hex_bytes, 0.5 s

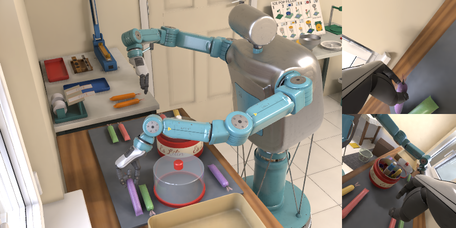R -147 719 1434, -1 100 0, 28 0 -96, 16, tips 15 25 124, 16 69 126, 6 44 74. L -179 850 985, 6 98 -17, 94 0 35, 10, tips 15 -29 125, 15 -64 126, 7 -44 69. Base. Camera 928, -2 51 86, 100 4 0

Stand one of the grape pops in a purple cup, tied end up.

800800800800800800D508008008008008008008008008007EB8F12F6805969802FFF800800800800800800800800800800800800
